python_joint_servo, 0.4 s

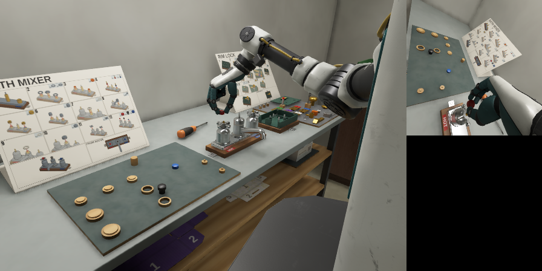R joints 31 59 76 80 -84 -43, 482 -542 157, 1 1 -100, 83 55 1, 13, tips 15 31 124, 24 59 126, 6 59 125, -10 43 56, -22 42 51. Torso joints 352. Base. Camera 79 219 434, 48 -78 -39, -85 -53 2
arm.servo_j([0.534, 1.032, 1.329, 1.395, -1.463, -0.745])
arm.gripper.move(0.013)
arm.move_thumb(0.015, 0.031, 0.124)
arm.move_index(0.024, 0.059, 0.126)
arm.move_middle(0.006, 0.059, 0.125)
arm.move_ring(-0.010, 0.043, 0.056)
arm.move_little(-0.022, 0.042, 0.051)
torso.move(0.352)
base.move(0.000, 0.000, 0.000)

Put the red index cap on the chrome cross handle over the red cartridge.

arm.servo_j([0.607, 0.994, 1.206, 1.338, -1.493, -0.834])
arm.gripper.move(0.000)
arm.move_thumb(0.016, 0.040, 0.122)
arm.move_index(0.023, 0.055, 0.123)
arm.move_middle(0.006, 0.056, 0.124)
arm.move_ring(-0.010, 0.044, 0.056)
arm.move_little(-0.021, 0.041, 0.051)
